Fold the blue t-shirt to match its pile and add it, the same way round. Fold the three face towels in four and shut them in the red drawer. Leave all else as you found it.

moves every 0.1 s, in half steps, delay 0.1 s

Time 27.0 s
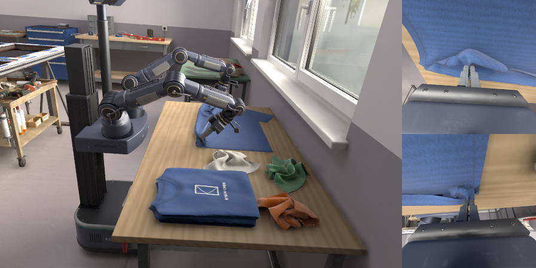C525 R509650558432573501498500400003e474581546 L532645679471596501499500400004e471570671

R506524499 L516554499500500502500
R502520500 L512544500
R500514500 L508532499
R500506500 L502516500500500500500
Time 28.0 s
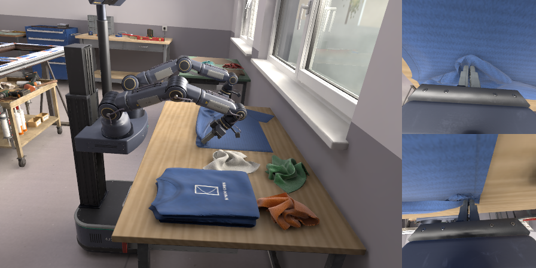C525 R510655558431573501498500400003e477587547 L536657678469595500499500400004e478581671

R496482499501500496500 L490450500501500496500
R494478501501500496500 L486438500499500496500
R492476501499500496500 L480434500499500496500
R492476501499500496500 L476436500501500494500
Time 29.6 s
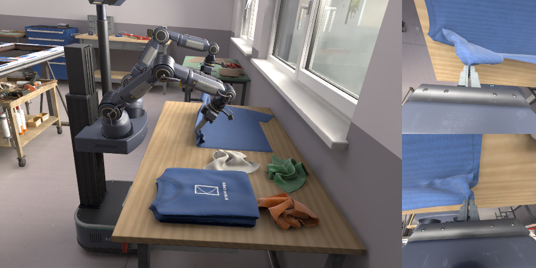C525 R501640559445583501498500400003e461563542 L509615679483598500499500400004e441543675

R477496502500500490500 L435500501499500496500
R477496502500500490500 L433500500501500496500
R475498502500500490500 L433500500501500494500
R475498502500498490500e470480485 L433500500499500494500
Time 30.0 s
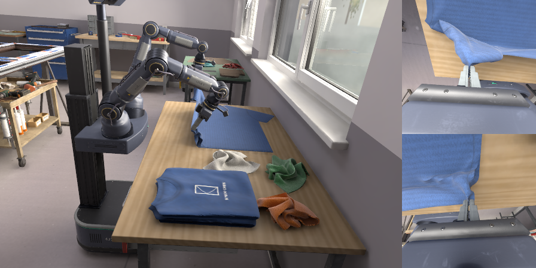C525 R497639559451587501498500400003e455557540 L495615679487599500499500400004e426538680

R475500502500500490500 L437502501499500494500
R477502502502500490500 L441506500501500494500
R477504502502500490500 L443514500501500494500
R477508502500500490500 L443526498499500494500
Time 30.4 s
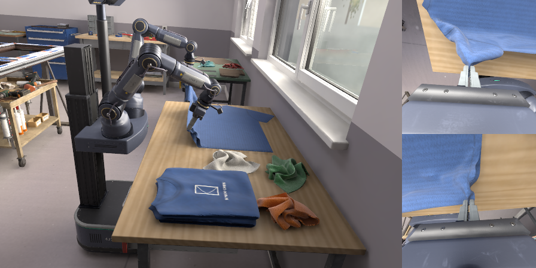C525 R492639560458591501498500400003e448553538 L481616679492600500499500400004e411536688

R477512502500500490500 L445538498499500494500
R477516502500500490500 L447544499499500494500
R480518500500500490500 L452548497499502494500
R480518500499500492500 L454550498501500494500
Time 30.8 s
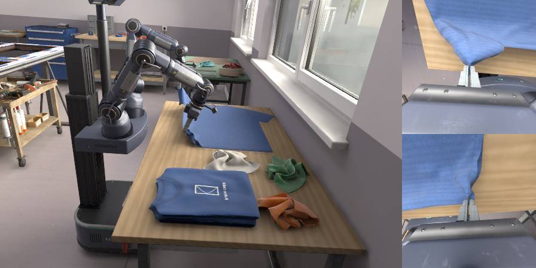C525 R487642560465594501498500400003e443549537 L470624679497600500499500400004e400538694

R481520503500500490500 L458550499501500496500
R481520503500500488500 L462550499
R484522501500500488500 L464552498
R484524501500500490500 L466552498
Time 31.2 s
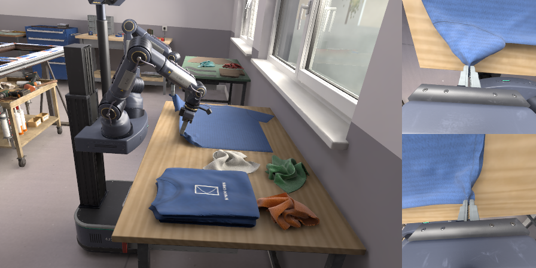C525 R483647561473596500498500400003e439547536 L461635679500600500498500400004e395539697

R486520501501500492500 L472546497
R492512501501500494500 L484532499
R496506499 L492516501
R498502500500500498500 L496504499
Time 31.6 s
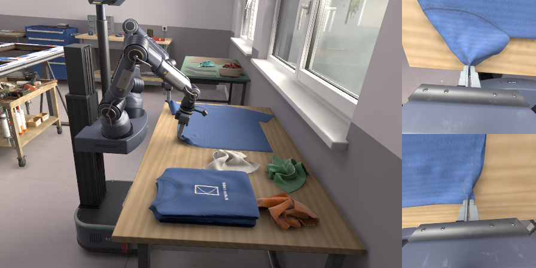C525 R481651561478598501498500400003e436546535 L456645679500600500498500400004e396539696

hold
hold
L498498500
L500496500
R502494500500500502500 L506486501
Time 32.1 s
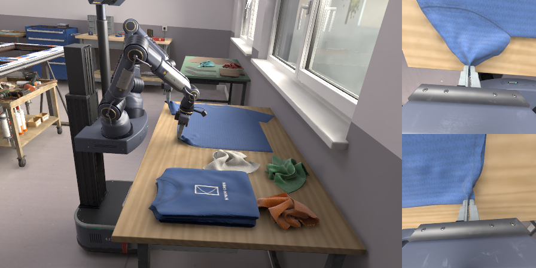C525 R481651561479598501498500400003e436546535 L455646679500600500498500400004e396539696

R506488499499500504500 L514474500
R511482498499500504500 L522462500
R513480498499500506500 L530452501
R516480499501500508500 L536450500
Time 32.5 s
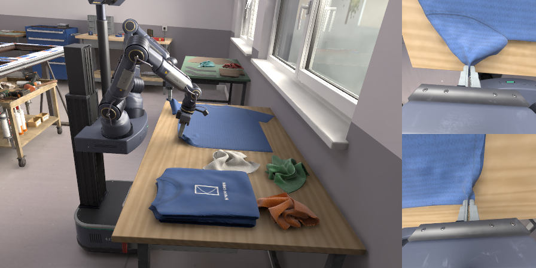C525 R482649561477597500498500400003e437546536 L458641679500600500498500400004e396539696

R517480497501500508500 L540454501
R517484495501500506500 L540460501
R517486497501500506500 L540462501
R519488497499500508500 L545466500500500500500
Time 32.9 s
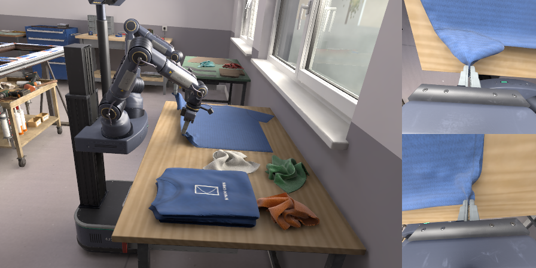C525 R486645560472596501498500400003e440548536 L467631679499600500498500400004e399538695

R519490497498500510500 L547470500499500504500
R521490498500500510500 L548472503501500506500
R521490498500500510500 L550472503501500506500
R521492498500500512500 L553474501499500506500
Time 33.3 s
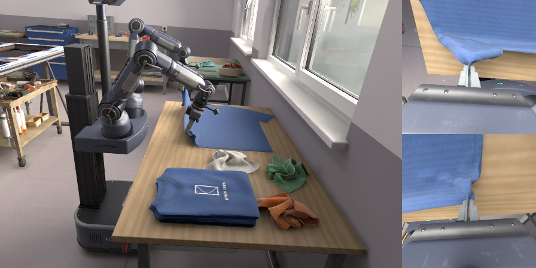C525 R491643560465594501498500400003e446551537 L478624679497600500498500400004e408537690

R523492498500500512500 L555476502499500506500e559500464
R523494498500500510500 L557482500501500506500
R521496498500500510500 L555486500501500504500
R521498498500500510500 L555494502501500506500
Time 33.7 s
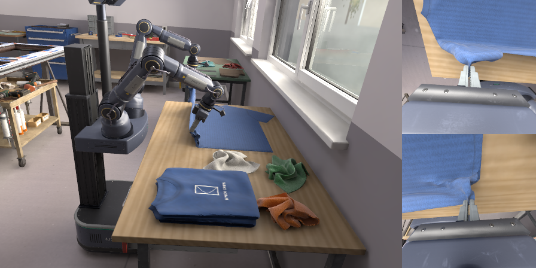C525 R496642559457590501498500400003e453556539 L490619679492600500498500400004e420537683

R519500497500500510500 L553502501501500506500
R519504497500500512500 L555508500501500506500
R521508498500500512500 L555514500499500506500
R519514497500500512500 L555522500499500508500
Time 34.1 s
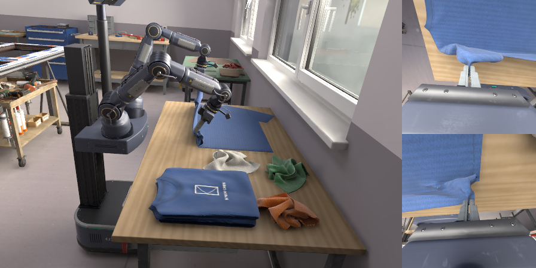C525 R501642559449586501498500400003e460562541 L503619679486599501498500400004e435540677

R517516497500500512500 L553524501501500508500
R515516497500500510500 L551526501501500506500
R514514499498500510500 L545528500501500506500
R510512500499498508500 L543532500499500506500
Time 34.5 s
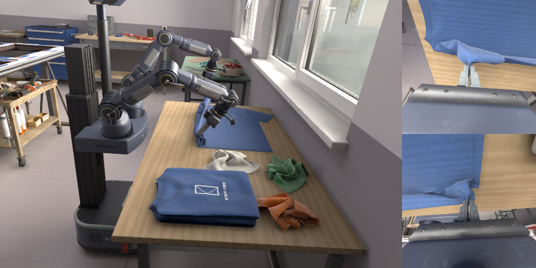C525 R505645558442581501498500400003e467570543 L515624679480598500498500400004e450548673

R510514500501498506500 L543536500499500504500
R508514499501500504500 L541540499499500504500
R509514497499500506500 L539544499501500504500
R508514499499500506500 L535548500501500504500
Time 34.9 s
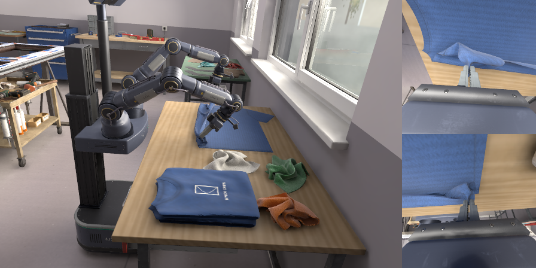C525 R508649558437578501499500400003e471577545 L524632678476597500498500400004e462558671

R506514501499500504500 L530550501499500504500
R504514499500500502500 L528550501499500504500
R504514499500500502500 L524548500
R504516499502500502500 L520552500
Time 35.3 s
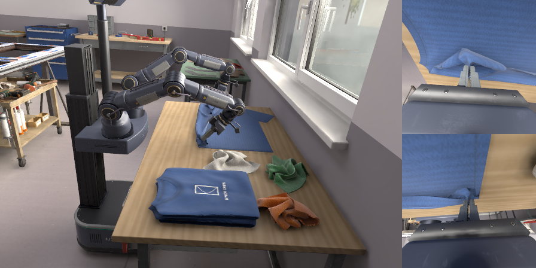C525 R510652558435576501498500400003e475583547 L533645679472596500498500400004e473573670

R502516500502500502500 L516554499500500502500
R500512500500500502500 L512546500
R500508500 L508532499
L502514500
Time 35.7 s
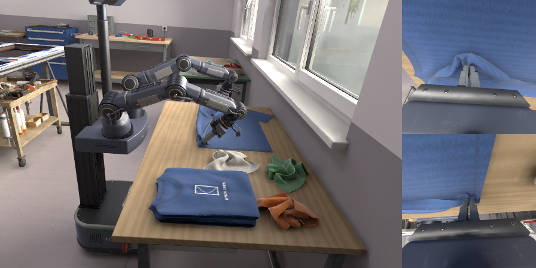C525 R511655558433574501498500400003e476586547 L536655678470595500498500400004e477580670

R498502500 L498504500
hold
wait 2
R498502500500500500510 L498498500500500500510
R498502500500500500509 L500498500500500500508
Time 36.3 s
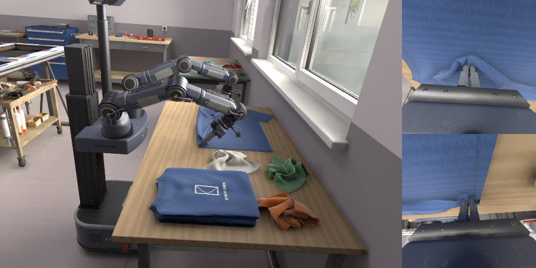C525 R511655558433574501498500400003e477586547 L537657678471596500498500400004e478582670

R498500500
hold
hold
hold
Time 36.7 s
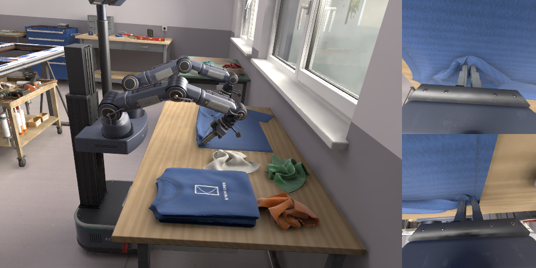C525 R511656558433574501498500400012e477587547 L537657678471596500499500400012e478582670

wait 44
R498500500500500500512 L498498500500500500512
hold
R498498500
hold
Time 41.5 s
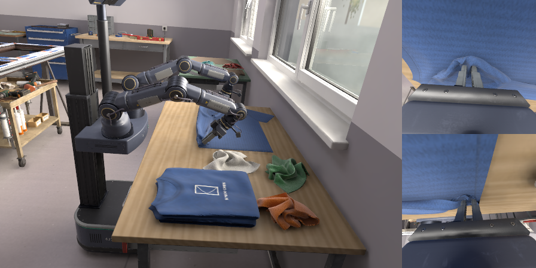C525 R511656558433574501498500400023e477587547 L537657678470596500499500400022e478582670

R498498500500500500512 L498498500500500500513
R500498500
hold
hold
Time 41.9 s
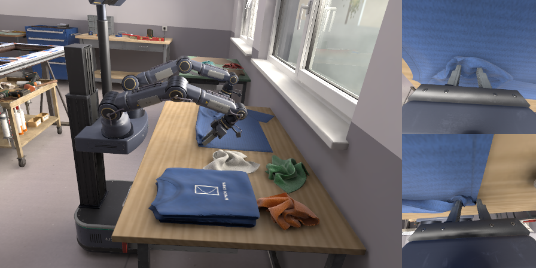C525 R511656558433574501498500400036e477587548 L537657678470596500499500400037e478582670

L500498500
hold
hold
hold
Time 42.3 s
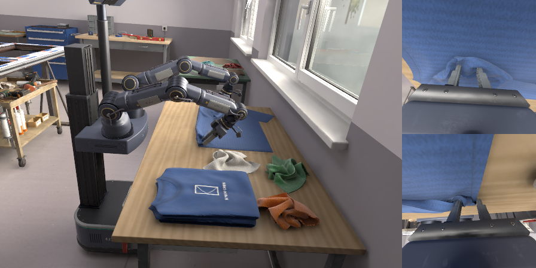C525 R512656558433574501498500400036e477587548 L537657678470595500499500400037e478583670

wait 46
R496498501
hold
hold
hold
R510488500499500494504 L504488499501500496504
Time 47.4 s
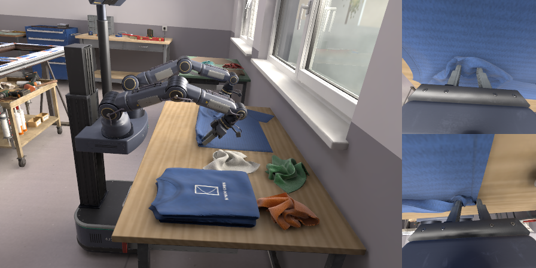C525 R511656558433574501498500400036e477587548 L537657678470596500499500400037e478583670

R520478500500500488509 L512478500501500492509
R518466499499500482500 L510464502500500490500
R514458500500500478511 L501454504500500488506
R506454501501500474500 L486446510500500486500
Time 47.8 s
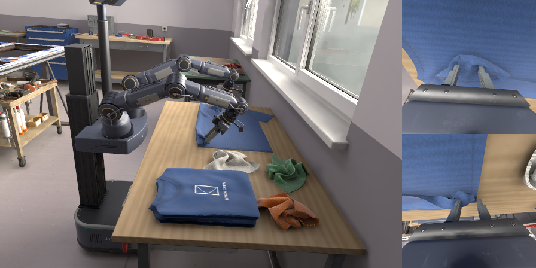C525 R515650558441581501498500400044e475583548 L540651678476597500498500400048e477580670

R498458500501500474500 L473444517500500488500
R492460501501500474500 L463448524500500488500
R491462503499500471503 L458454529500500488500
R491468504499500473500 L456464531500500490500
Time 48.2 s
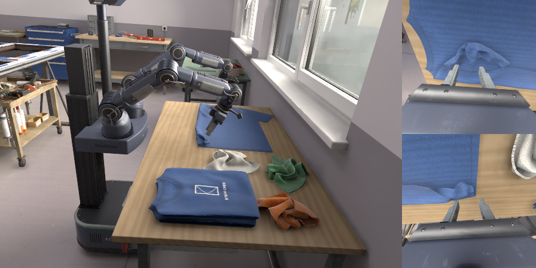C525 R515640558460592500498500400050e463565544 L533639683487599500498500400048e465562673

R489474504500500476500 L458474533500500490503e453454512
R487478504500500478500 L459480533499500492500e457462511
R485478503500500478500 L457482535499500494500
R483478505500500476500 L456486539501500494500
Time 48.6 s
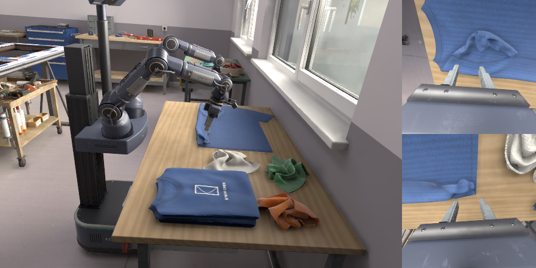C525 R513636559475597500499500400050e455558542 L525635690493600500498500400048e457554676

R481482505500500478500 L454488543501500492500
R481486505500500478500 L451490544499500494500
R481488507502500478500 L451492544499500494500
R481492507501500482500 L461494538
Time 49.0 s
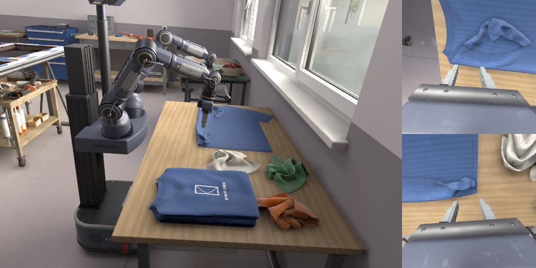C525 R509633560493600500498500400050e444549539 L515633699498600500498499400051e446547681

R485496503500500488500 L473496528501500496500
R494498501 L485498516
hold
R498498500
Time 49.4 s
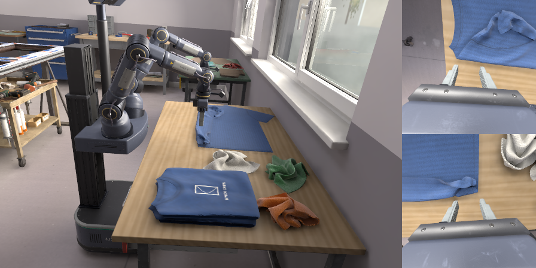C525 R507632561500600500499500400050e437546538 L511632705500600500498500400051e440545684

hold
R496502499 L498502498
R496518501 L496518497
R495540503 L494538497
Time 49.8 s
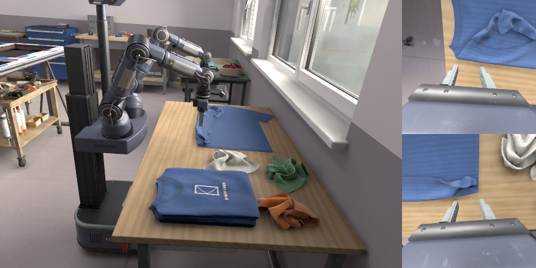C525 R507633561500600500499500400050e437546538 L511633704500600500498500400051e440545684

R493560507 L492560499
R490572508 L492572497
R491570506e527518497 L492570497
R493560505e527518497 L492560497
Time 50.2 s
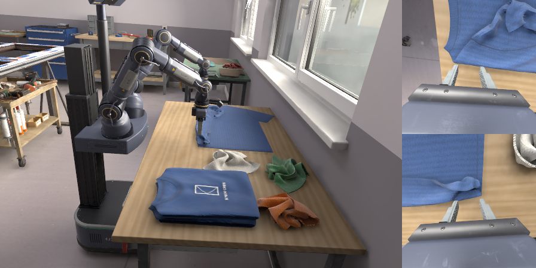C525 R506646562499600500499500400050e441548539 L509647704500600500498500400051e444547684

R495546503e522514500 L496546499
R496536499e518512501 L498536500
R498530500e516512501 L498530500
R498524500 L498524498
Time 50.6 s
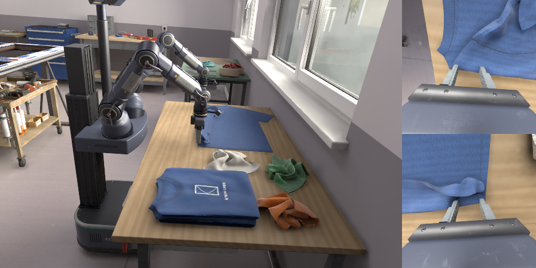C525 R505657563500600500498500400050e446551538 L509657704500600500498500400051e449550685

R498514500 L498512500
R498508500 L498506500
L498506500
L498506500
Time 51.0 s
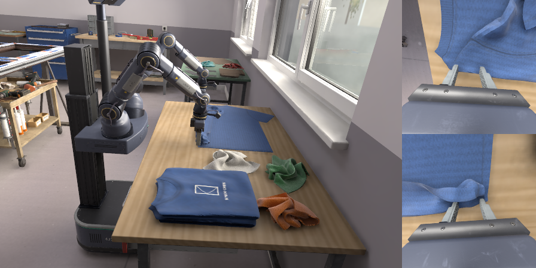C525 R505659563500600500498500400050e448552539 L509659704500600500498500400051e450551685

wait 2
R492504499 L492506501
R486504500 L484506499
R476504500 L476506500
R467504500 L467506500
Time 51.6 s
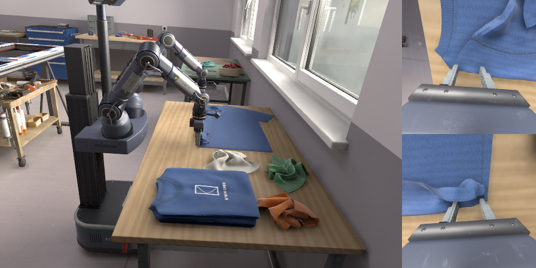C525 R504659563500600500498500400050e447552538 L508659704501600500498500400051e450551685

R464504500 L464506500
R465504500 L465506500
R467504500 L465506500
R468504498 L465506500
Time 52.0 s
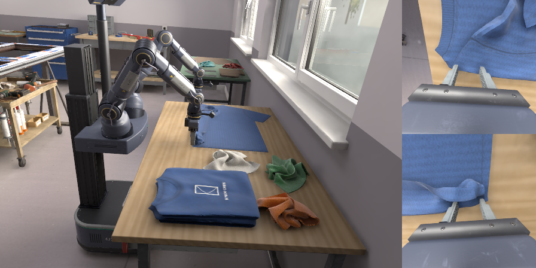C525 R498659563501600500499500400050e443549538 L502659704501600500498500400051e446548686

R472504499 L469504501
R478504500 L476504500
R486504500 L486506500
hold
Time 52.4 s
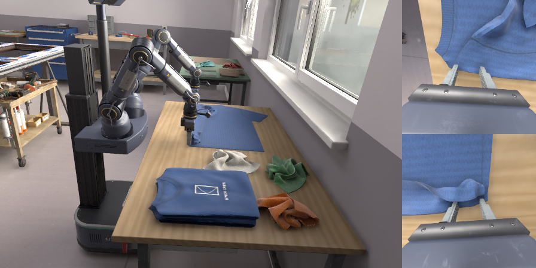C525 R493659563501600500499500400050e440548538 L497659704501600500498500400051e442546686

hold
hold
R484504499 L482506499
R470504499 L469506501
R456504498 L453506500
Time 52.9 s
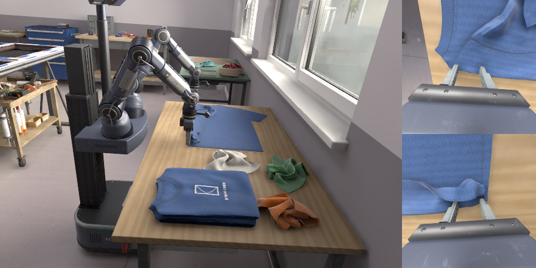C525 R490659563500600500499500400050e439547538 L494659704501600500498500400051e440545687

R447504499 L445506500
R441504500 L439506499
R439504499 L437506501
R439504499 L437506501
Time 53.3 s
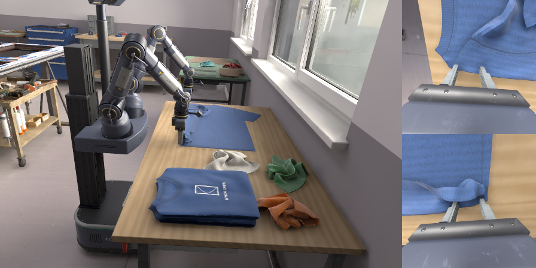C525 R481659563501600500499500400050e434544537 L485659704501600500498500400051e435543688

R439504501 L439506499
R441504502 L439506499
R439504499 L439506499
R439504499 L439506499
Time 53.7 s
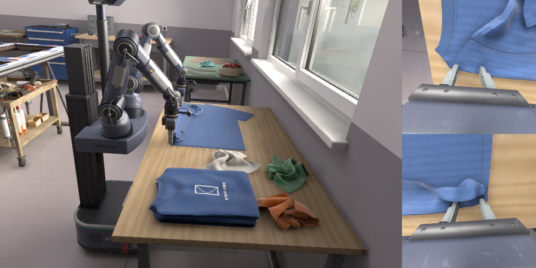C525 R469659564501600500499500400050e426541537 L473659704501600500498500400051e426540689

R441504500 L439506499
R441504500 L437506499
R441504500 L441506500
R451504499 L451506499
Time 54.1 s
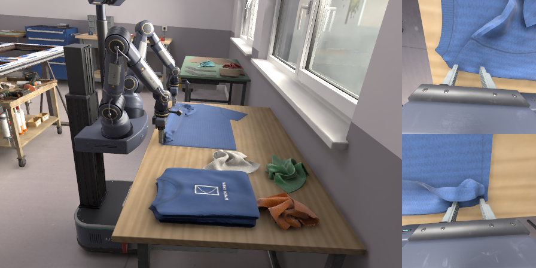C525 R457659564501600500499500400050e418539536 L461659705501600500498500400051e416538691

R464504498 L462506499
R478504498 L476506500
hold
hold
